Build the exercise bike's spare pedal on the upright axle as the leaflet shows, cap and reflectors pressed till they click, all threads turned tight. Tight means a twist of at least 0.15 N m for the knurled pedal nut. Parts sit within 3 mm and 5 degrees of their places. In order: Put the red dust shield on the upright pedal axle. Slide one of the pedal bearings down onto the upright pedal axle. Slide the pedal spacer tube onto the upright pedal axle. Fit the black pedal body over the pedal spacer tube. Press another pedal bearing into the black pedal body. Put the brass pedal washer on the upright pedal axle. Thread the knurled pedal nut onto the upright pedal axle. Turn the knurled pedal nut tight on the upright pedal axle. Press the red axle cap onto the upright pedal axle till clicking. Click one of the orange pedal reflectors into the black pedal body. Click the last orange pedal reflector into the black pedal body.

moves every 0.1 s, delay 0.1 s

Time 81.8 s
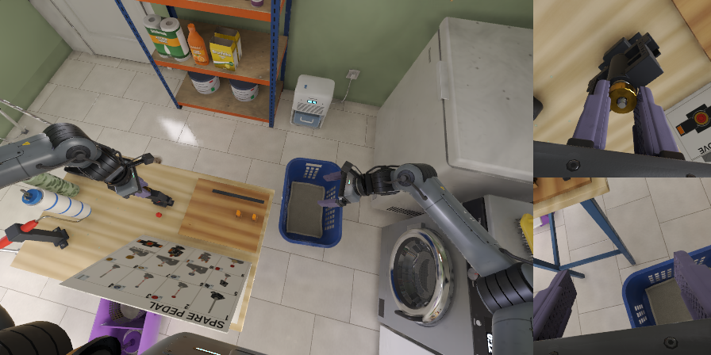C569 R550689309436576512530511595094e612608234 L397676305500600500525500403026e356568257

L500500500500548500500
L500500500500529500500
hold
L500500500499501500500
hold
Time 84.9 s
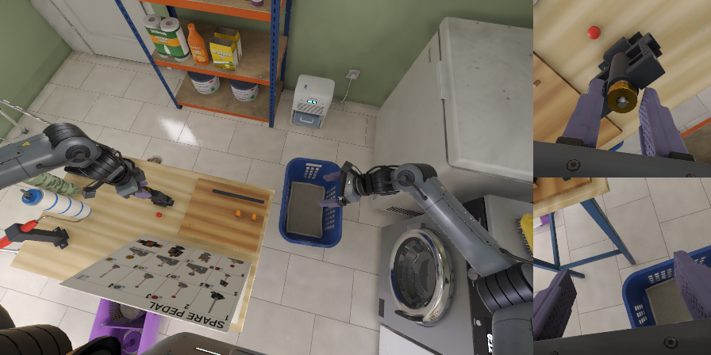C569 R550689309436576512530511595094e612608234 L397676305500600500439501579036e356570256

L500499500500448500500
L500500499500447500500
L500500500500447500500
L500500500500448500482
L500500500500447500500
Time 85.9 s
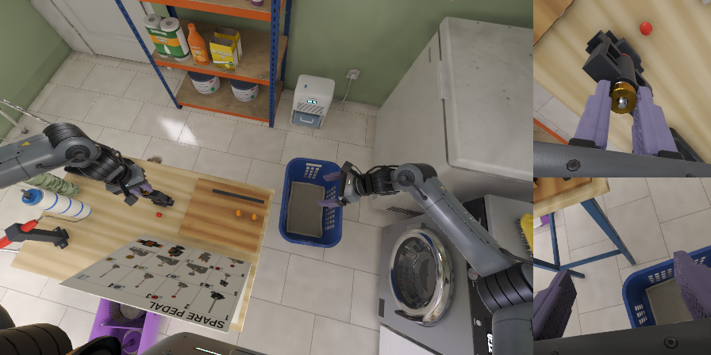C569 R550689309436576512530511595094e612608234 L397676305500600500403500476024e356570256

L500500501500551500500
L500500501500551500500
L500500501500551500500
L500500501500551500500
L501500501500550500500e500497502
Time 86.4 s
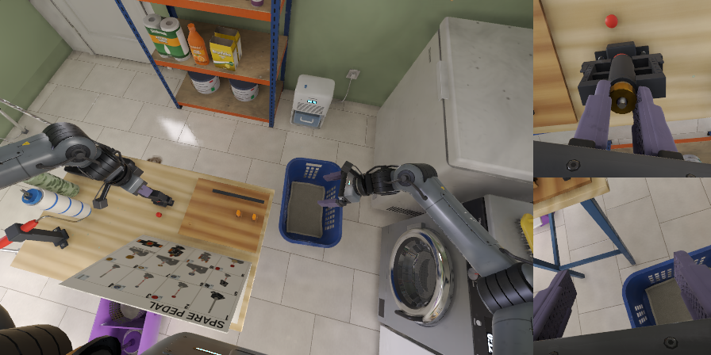C569 R550689309436576512530511595094e612608234 L397676305500600500426500567024e356570256

L501500501500550500500
L501500500500551500500
L501500500500551500500
L501500500500551500500
L501500500500551500500
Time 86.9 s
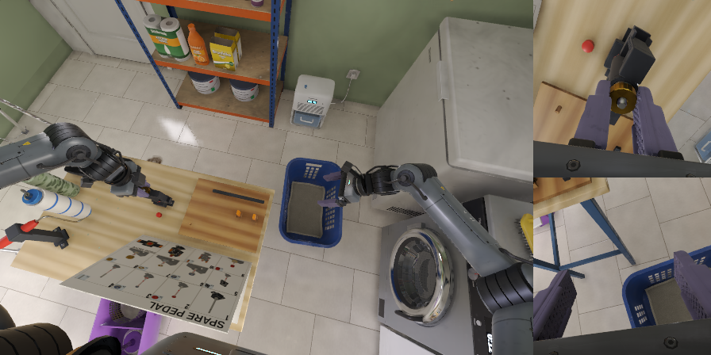C569 R550689309436576512530511595094e612608234 L397676305500600500514500599024e356570256

L501500500500550500500e500497502
L501500500500550500500
L501500500500551500500
L501500500500551500500
L501500500500551500500
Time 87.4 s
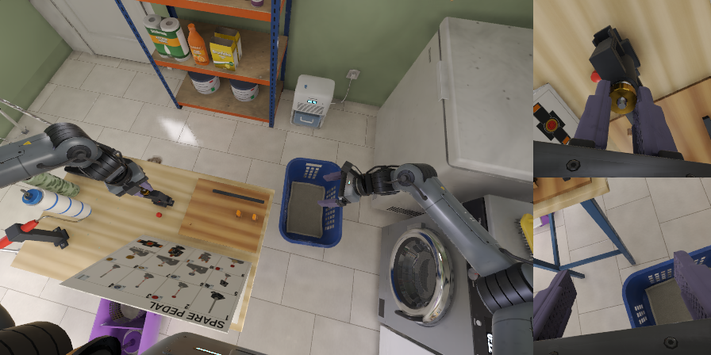C569 R550689309436576512530511595094e612608234 L397676305500600500590500544024e356569257

L500500500500551500500
L500500500500551500500
L500500500500550500500e500497502
L500500500500550500500
L500500500500551500500
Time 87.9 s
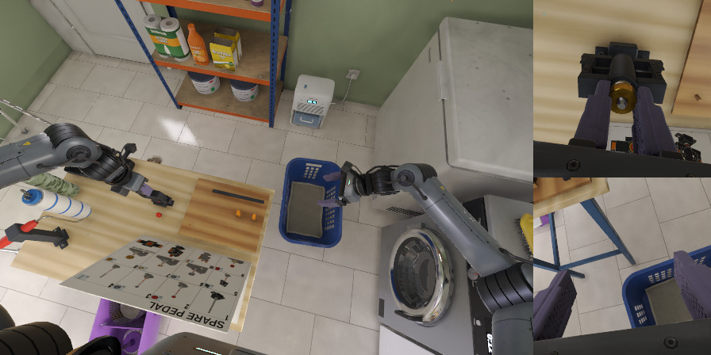C569 R550689309436576512530511595094e612608234 L397676305500600500587500450024e356568257

L500500500500551500500
L500500500500551500500
L500500500500551500500
L500500500500550500512
L500500500500550500500e500497502
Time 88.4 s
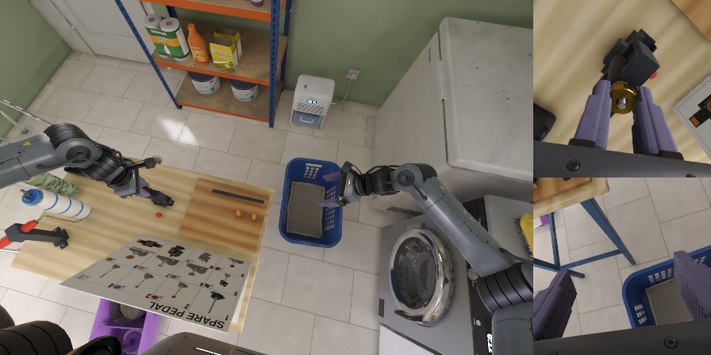C569 R550689309436576512530511595094e612608234 L397676305500600500507500400024e356569257

L500500500500547500500
L500500500500529500500
L500500500499510500500
L500500500
hold
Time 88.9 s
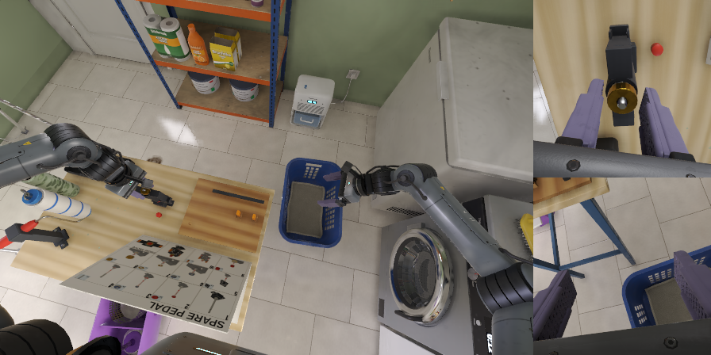C569 R551689311436576512530511595094e613607236 L398676307500600500453500412036e358568260

hold
hold
hold
L500500500500478500500
L500500500500457500500
L500500500500450500500
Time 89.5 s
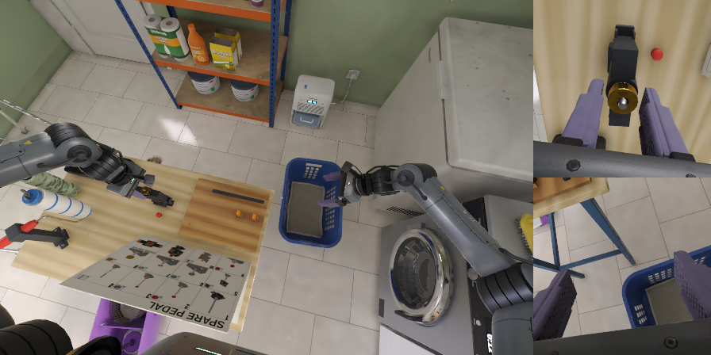C569 R551689311436576512530511595094e613607236 L398676307500600500485500401036e358568259

L500500500500449501500
L500500500500449501500
L500500500500450500500
L500500500500450500500e499499500
L500500500500449500500
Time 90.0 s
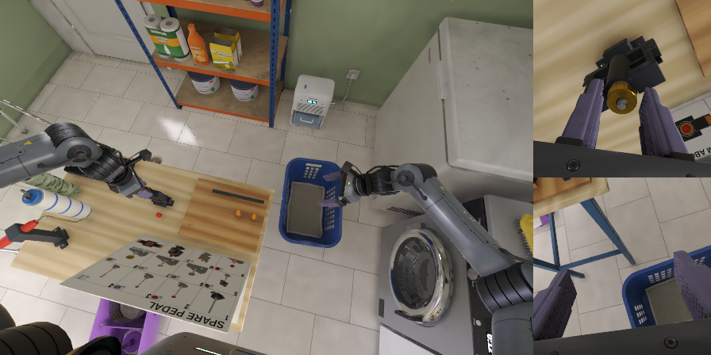C569 R551689311436576512530511595094e613608236 L398676307500600499573500432036e358569259

L500500501501450500500
L500500499500450500500
L500500500500449500500
L500500500500449500500e500498502
L500500500500450500500
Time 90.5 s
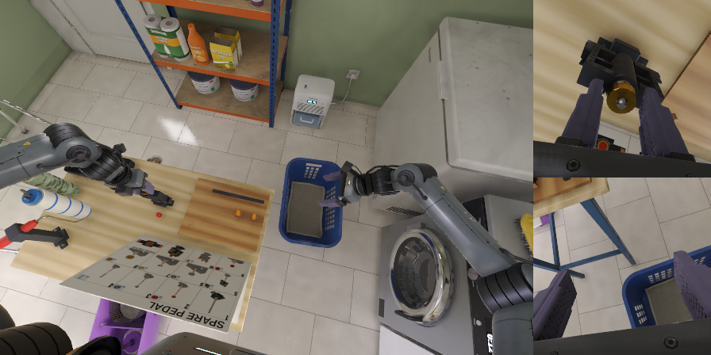C569 R550689309436576512530511595094e612608234 L397676305500600500597500523036e356569257

L500500501500450500500
L500500500500449500500
L500500500500449500500
L500500499499450500500
L500500500500450500500
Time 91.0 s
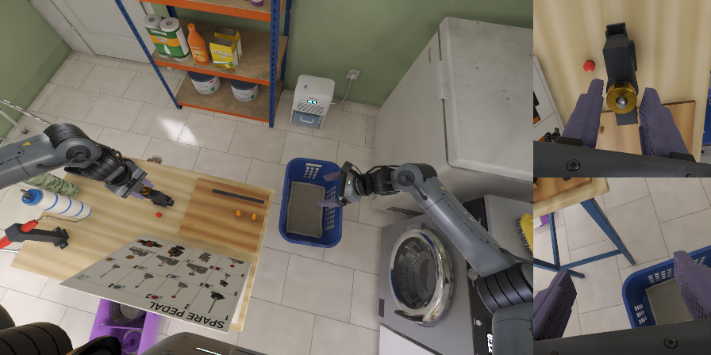C569 R550689309436576512530511595094e612608234 L397676305500600500536500593036e356570256

L500500500500449501500
L500500500500449500500
L500500500500449500500e500498502
L499500500500450500500
L500499501500450500500
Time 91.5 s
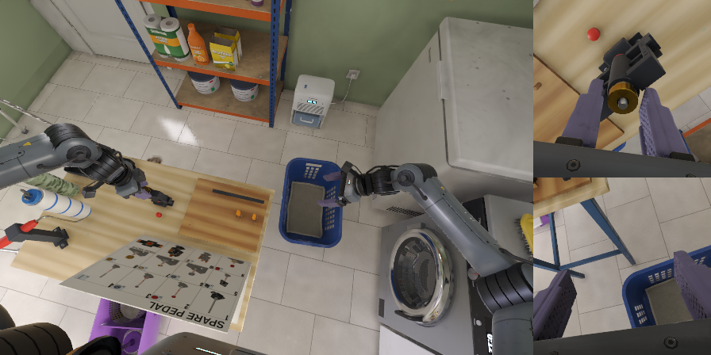C569 R550689309436576512530511595094e612608234 L397676305500600500442500582036e356569257

L500500500499449500500
L500500500500449500500
L500500500500449500500
L500500499500450500500
L500500500500450500481
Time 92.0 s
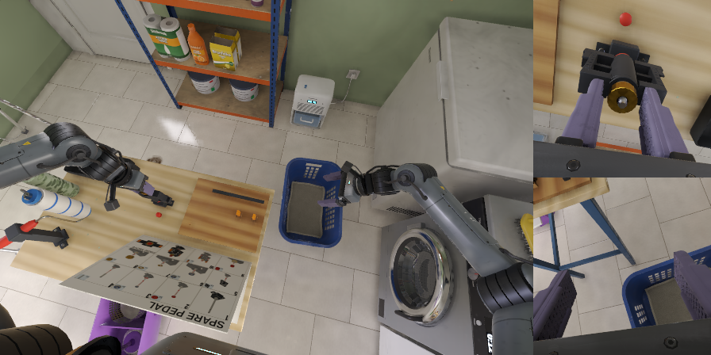C569 R550689309436576512530511595094e612608234 L397676305500600500400500498036e356570256

L500500500500449500500
L500500500500456500500e500499501
L500500500500493500500
L500500501500532500500
L500500501500548500500
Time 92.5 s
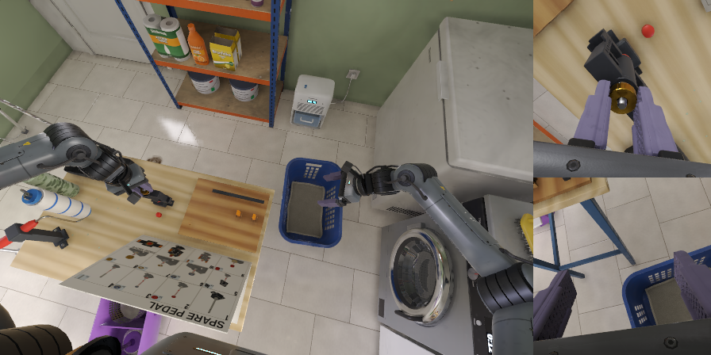C569 R550689309436576512530511595094e612608234 L397676305500600500406500467024e356570256

L500500501500550500500
L500500501500551500500
L500500501500551500500e500497502
L500500501500550499500
L500500501500550499500
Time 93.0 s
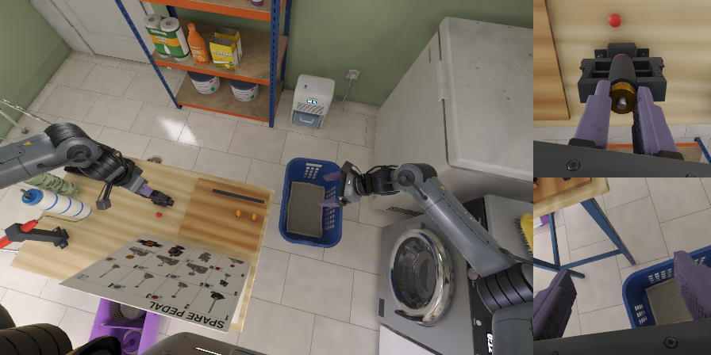C569 R550689309436576512530511595094e612608234 L397676305500600500419500559024e356570257

L500500500500551500500
L501500500500551500500
L501500500500551500500
L501500500500551500500
L501500500500551500500e500497502
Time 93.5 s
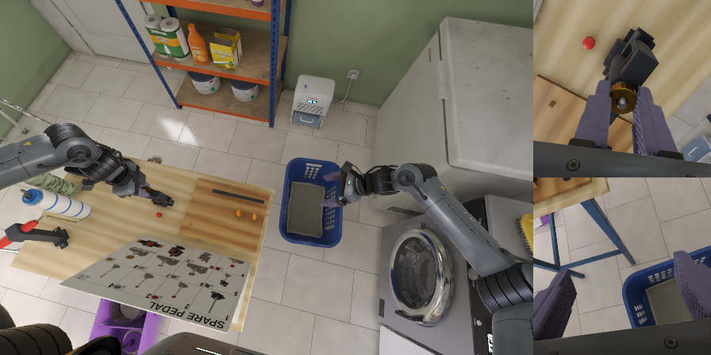C569 R550689309436576512530511595094e612608234 L397676305500600500504500600024e356570256

L501500500500550500500
L501500500500550500500
L501500500500551500500
L501500500500551500500
L501500500500551500500
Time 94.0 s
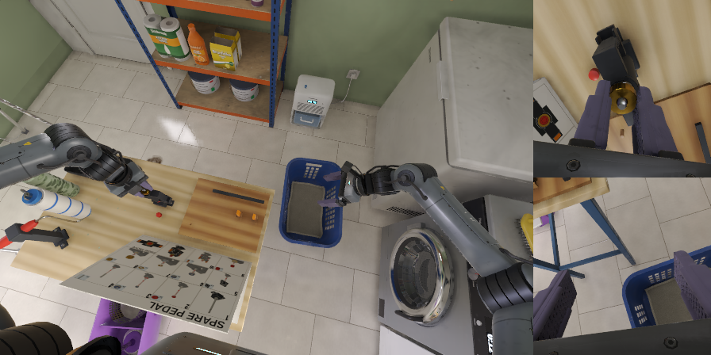C569 R550689309436576512530511595094e612608234 L397676305500600500585500552024e356569257

L500500500500550500500
L500500500500550500500e500497502
L500500500500551500500
L500500500500551500500
L500500500500551500500
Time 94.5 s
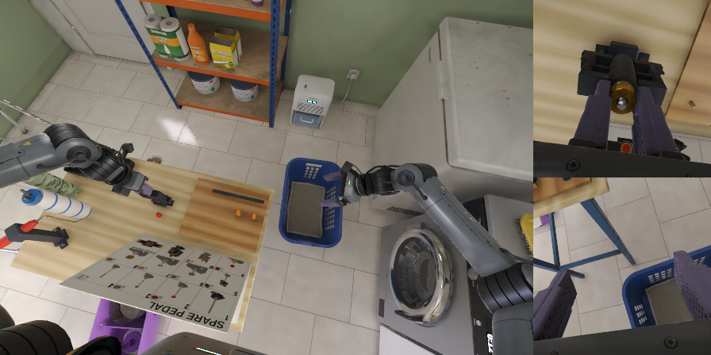C569 R550689309436576512530511595094e612608234 L397676305500600500591500459024e356569257

L500500500500550500500
L500500500500551500500
L500500500500551500500
L500500500500551500500e501497503
L500500500500550500512
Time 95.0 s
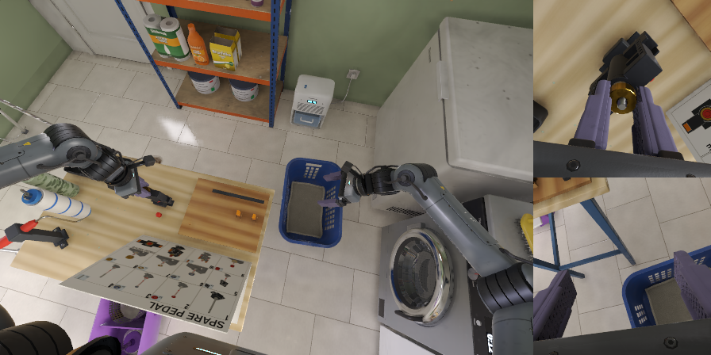C569 R550689309436576512530511595094e612608234 L397676305500600500517500401024e356568257

L500500500500550500500
L500500500500547500500
L500500500500529500500
L500500500500510500500
hold
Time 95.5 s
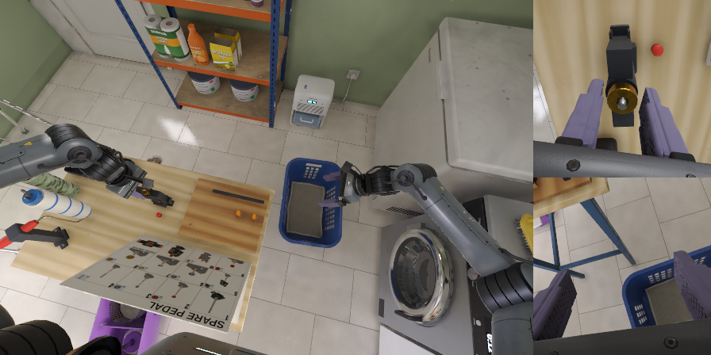C569 R551689311436576512530511595094e613608236 L398676307500600500454500411036e358568259

hold
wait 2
L500500500500478500500
L500500500500457500500
L500500500500450500500
L500500500500449500500
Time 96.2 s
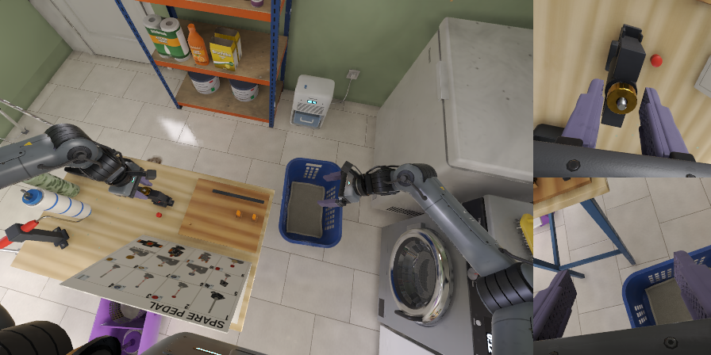C569 R551689311436576512530511595094e613608236 L398676307500600500494500400036e358568259

L500500500500449500500e500499502
L500500501500450500500
L500499501500450500500
L500500499500449500500
L500500500500449500500
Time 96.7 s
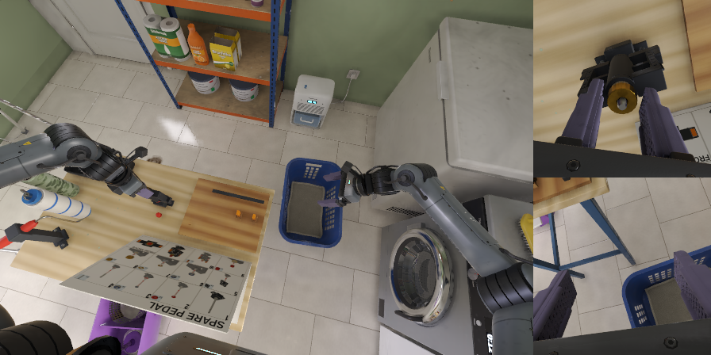C569 R550689309436576512530511595094e612608234 L397676305500600500585500448036e356569257

L500500500500450500500
L500500500500450500500
L500501499500449500500e500498502
L500500500500449500500
L500499501500450500500
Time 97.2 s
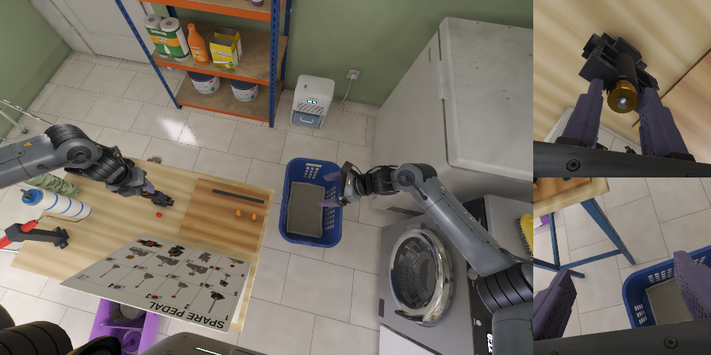C569 R550689309436576512530511595094e612608234 L397676305500600500591500541036e356569257

L500500500499449500500
L500500500500449500500
L500500500500450500500
L500500500500450500500
L500500500500449500500
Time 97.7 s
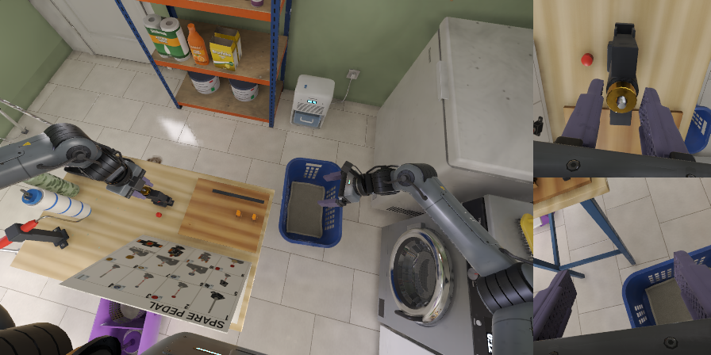C569 R550689309436576512530511595094e612608234 L397677305500600500517500599036e356570256

L500500500500449500500
L499500500499449500500e500498502
L500500500499449500500
L500500501500450500500
L500501499500450500500
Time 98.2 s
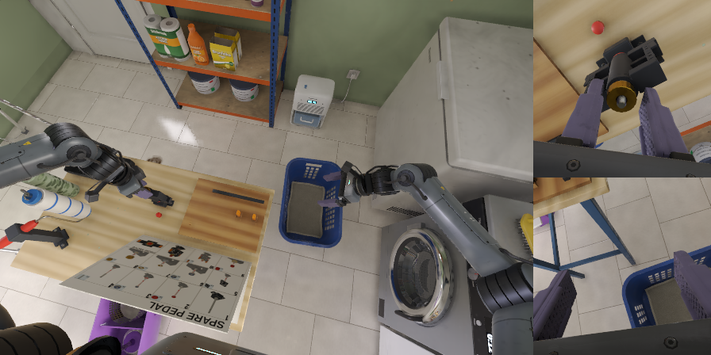C569 R550689309436576512530511595094e612608234 L397677305500600500427500569036e356570257

L500500500500449500500
L500500500500449500500
L500500500500450500500
L500500500500449500481
L500500500500449500500e500498502
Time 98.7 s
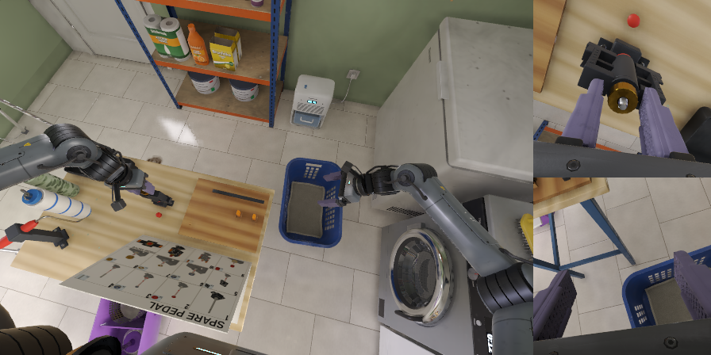C569 R550689309436576512530511595094e612608234 L397677305500600500402500478036e356571256

L500500500500457500500
L500499501500493500500
L500500499499531500500
L500500500500547500500
L500500500500550500500
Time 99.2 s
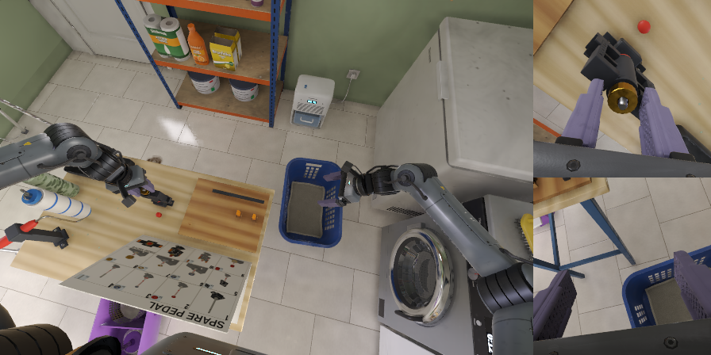C569 R550689309436576512530511595094e612608234 L397676305500600500403500475036e356570256

L500500500500551500500
L500500500500551500500
L500500500500550500500
L500500500500551500500e501497503
L500500500500551500500
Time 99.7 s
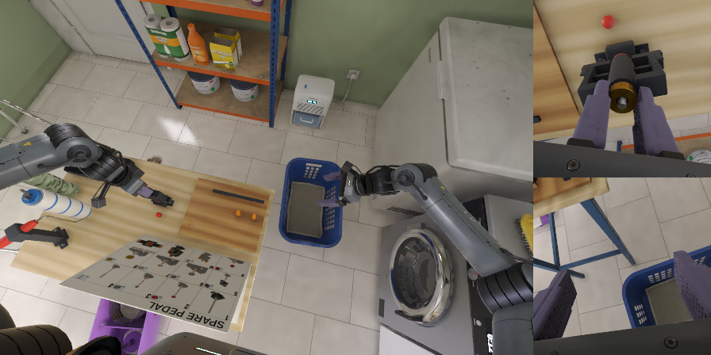C569 R550689309436576512530511595094e612608234 L397676305500600500432500574026e356570257

L500500500500551500500
L500500500500551500500
L500500500500550500500
L500500500500550500500
L500500500500551500500
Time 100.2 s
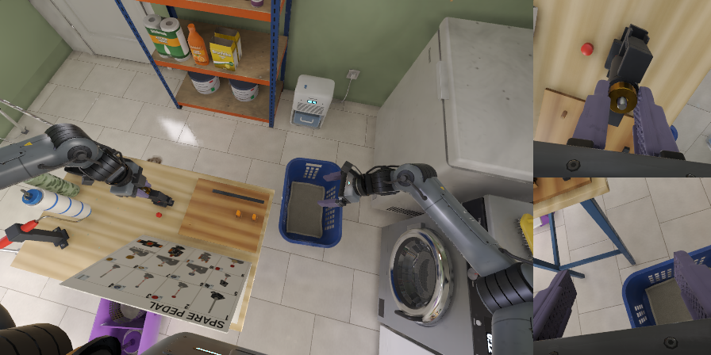C569 R551689311436576512530511595094e613608236 L398676307500600500523500597026e358570259

L500500500500551500500
L500500500500551500500e500497502
L500500500500551500500
L500500500500551500500
L500500500500551500500
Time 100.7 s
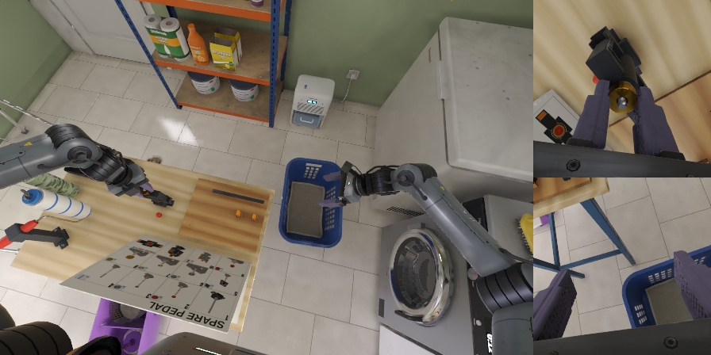C569 R550689309436576512530511595094e612608234 L397677305500600500594500535026e356569257

L500500500500550500500
L500500500500550500500
L500500500500551500500
L500500500500551500500e501498503
L500500500500551500500
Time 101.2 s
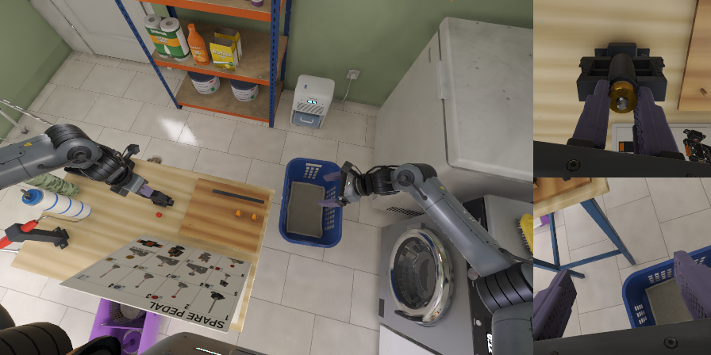C569 R550689309436576512530511595094e612608234 L397677305500600500582500442026e356569257

L500500500500551500500
L500500500500551500500
L501500500500550500500
L501500500500550500510
L501500500500551500500e501497504
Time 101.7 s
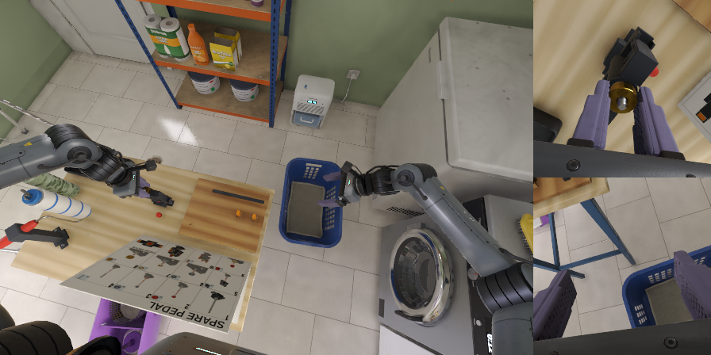C569 R550689309436576512530511595094e612608234 L397677305500600500498500400026e356569257

L501500500500547500500
L501500500500529500500
L499501499500510500500
L499500500
hold
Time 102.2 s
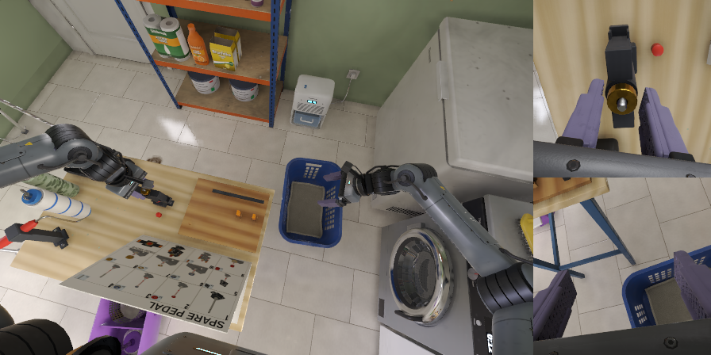C569 R550689309436576512530511595094e612608234 L397677305500600500454500411036e356568257

hold
hold
L500500500499477500500
L500500500499454500500
L500500500500448500500
L500500500500447500500
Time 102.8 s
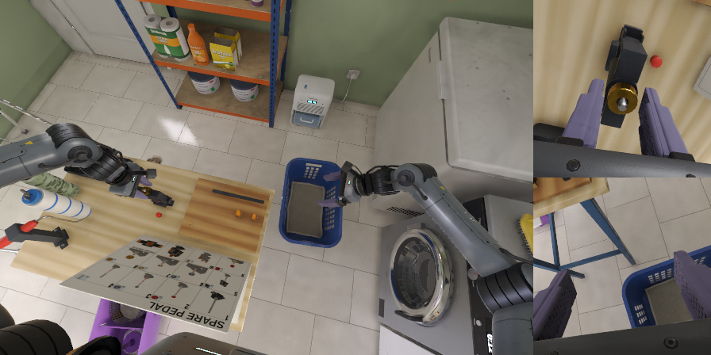C569 R550689309436576512530511595094e612608234 L397677305500600500507500400036e356569257

L500500500500446500500
L500500500500447501500
L500500500500447501500e500498502
L500500500500447500500
L500500501500446500500
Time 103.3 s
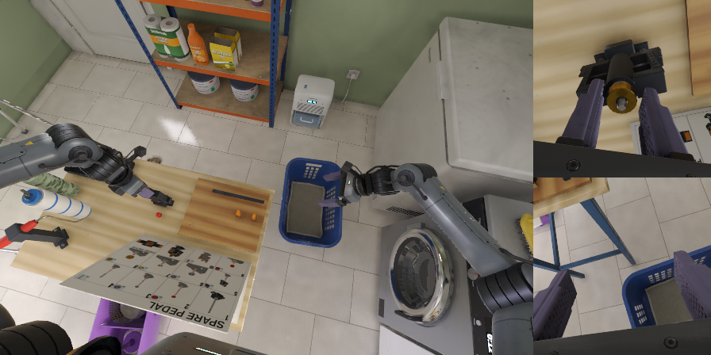C569 R550689309436576512530511595094e612608234 L397677305500600500589500455036e356569257

L500500500500446500500
L500500500500447500500
L500500500500447500500
L500500500500447500500
L500500500500447501500e500498502
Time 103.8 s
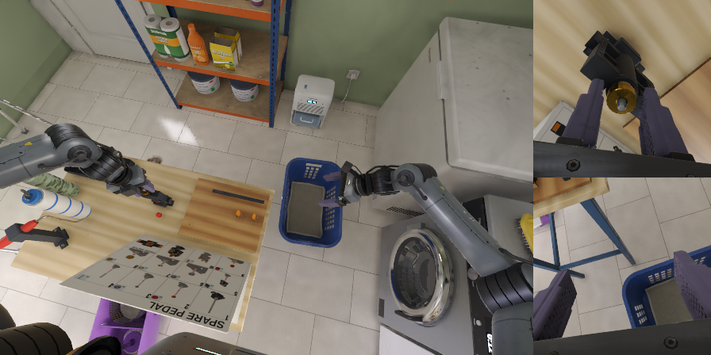C569 R550689309436576512530511595094e612608234 L397677305501600500585500553036e356570257

L500500500500446501500
L500500501500447500500
L500501499500447500500
L500500500500447500500
L500500500500447500500
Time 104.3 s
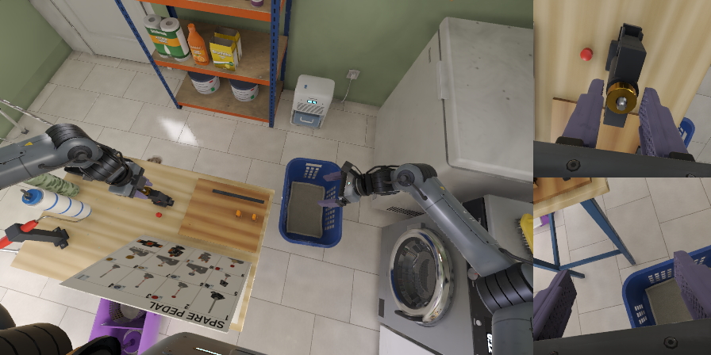C569 R550689309436576512530511595094e612608234 L397677305500600500498500600036e356570257

L500500500500446500500
L500500500500446500500
L500500500500447500477e500498502
L500500500500447500500
L500499500500454500500
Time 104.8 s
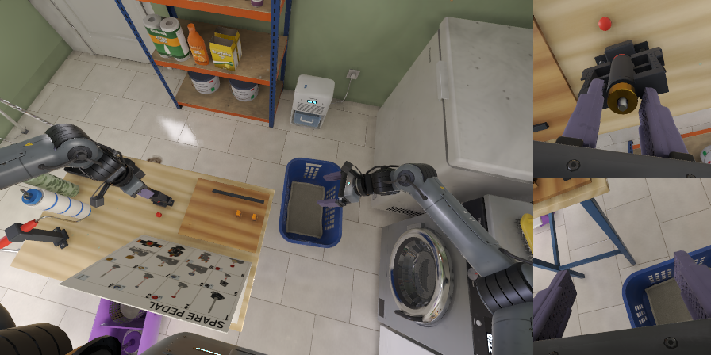C569 R550689309436576512530511595094e612608234 L397677305500600500413500549036e356570257

L499500499499492500500
L500500500500532500500
L500500500500549500500
L500500500500552500500
L500500500500552500500
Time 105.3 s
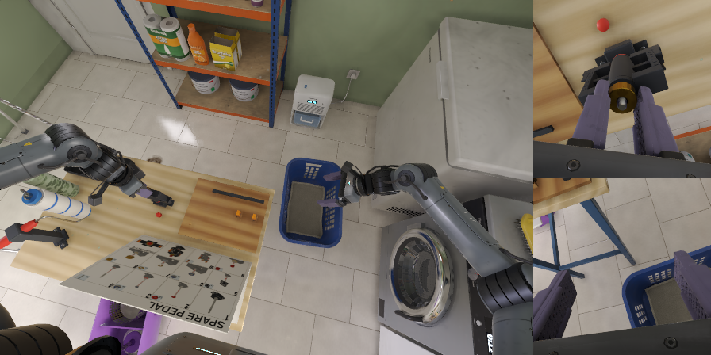C569 R550689309436576512530511595094e612608234 L397677305500600500445500583026e356570257

L500500500500552500500e500497502
L500500500500553500500
L500500500500552500500
L500500500500552500500
L500500500500552500500
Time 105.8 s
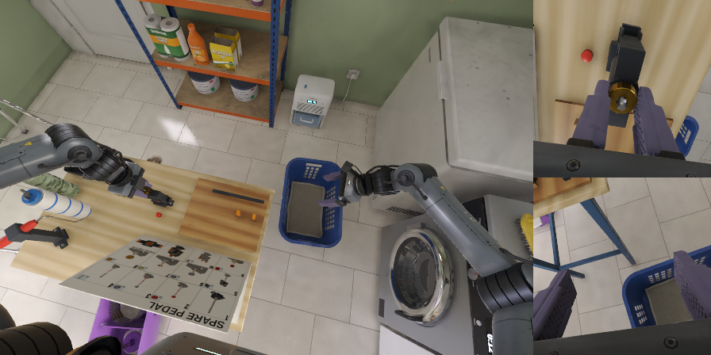C569 R550689309436576512530511595094e612608234 L397677305500600500541500591026e356569257

L500500500500552500500
L500500500500553500500
L500500500500553500500e501497503
L500500500500552500500
L500500500500552500500
